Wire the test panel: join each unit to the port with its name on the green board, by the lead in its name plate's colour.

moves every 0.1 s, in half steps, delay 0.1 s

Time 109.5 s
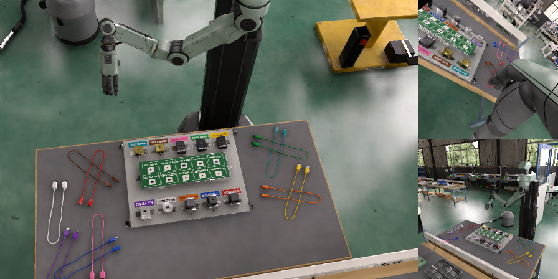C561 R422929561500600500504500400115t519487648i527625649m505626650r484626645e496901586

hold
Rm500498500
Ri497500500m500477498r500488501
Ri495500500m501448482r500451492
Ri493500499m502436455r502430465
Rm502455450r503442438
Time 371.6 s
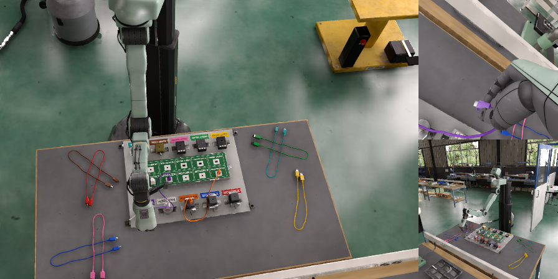C561 R474944397496598521521522405003t520541648i521573649m509554576r486551567e457915491

R486506541490446501500t501513496
R486510541486446501500
R488514539482448501500
R488518539480450501500
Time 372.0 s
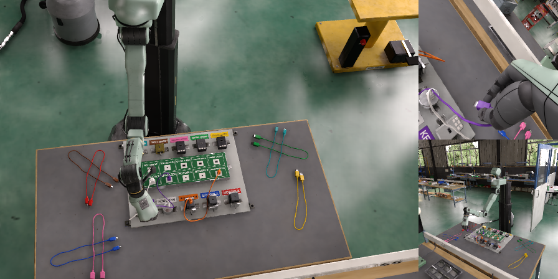C561 R471944405488599508558514420003t520541648i522573649m509554576r486551567e452923498

R488522537478450501500
R488526535476450503500
R488530533474452503500
R488532529472454504500
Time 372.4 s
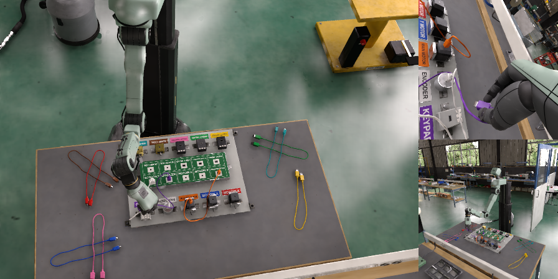C561 R468948412487599489582504443003t520541648i522573649m509554576r486551567e448931508

R491532525468454504500
R491536523466456506500
R491538521464458506500
R493538518462460506500
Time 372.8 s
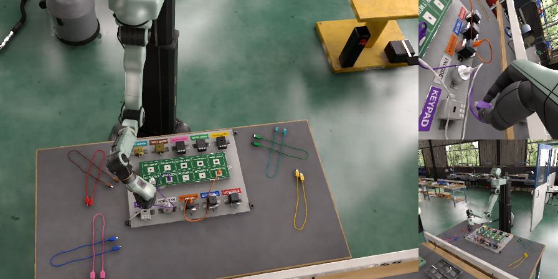C561 R466955417493592462597497476003t520541648i522573649m509554576r486551567e445939520

R493538514462462506500
R495538510464464506500t500508498i501491498
R494532506468472506500t500506498i501493498
R496524506476480505500t500504499i500495499
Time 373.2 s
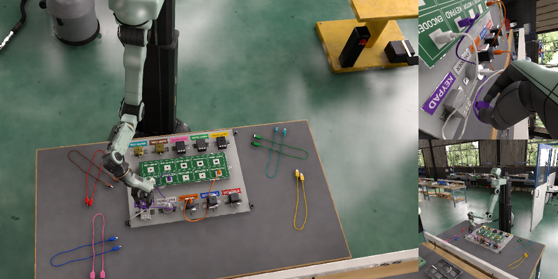C561 R465963420506575434600500510003t520541648i521573650m509554576r486551567e444943531

R498512504488488503500t500505499r500500501
R500504502496496500500
Rm500500501
hold
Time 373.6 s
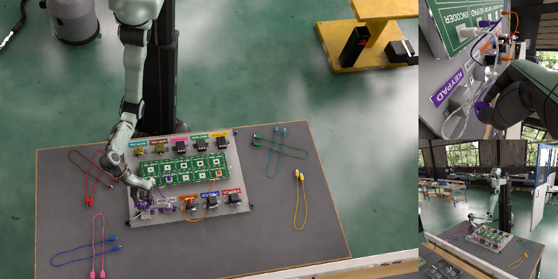C561 R465966420512567427598504519004t520540648i521574650m509554576r486551568e444945534

Ri501493498
R500502498502500496500
R498508498503500486500
R496510500503500480500
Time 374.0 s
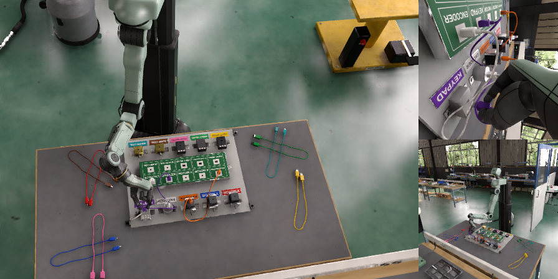C561 R465967420514567427598501519004t519540648i521573650m509554577r486552568e444944534

R494510500503500478500
R494512500505500478500
R496512498505500478500
R496512498503502484500
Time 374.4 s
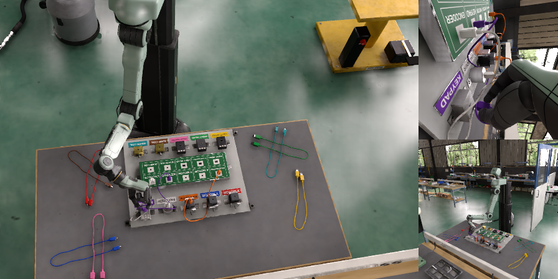C561 R464969420525566429597484519004t519540648i521573650m509554577r486551568e441944534

R498510500
R500508502
hold
R498504500
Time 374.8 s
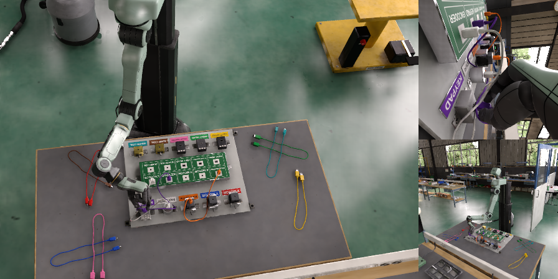C561 R464971420528565430596478518004t519540648i521573650m509554577r486551568e441944534

R496504498t501507498i501493498r500500501
R494504498498500500500t501508498i501491498
R492504498t502509497i502490497r500500499
R494504500496500504500t502510497i502488496m500500499r500500499
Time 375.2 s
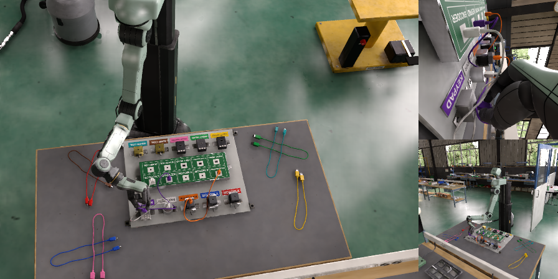C561 R464971420528565429596479518004t519541648i521574650m509554577r486551569e440944534

R502504500495500512500t502512497i502486496
R508504502495500518500
R510506503495500520500
R510506501495500516500t503513496
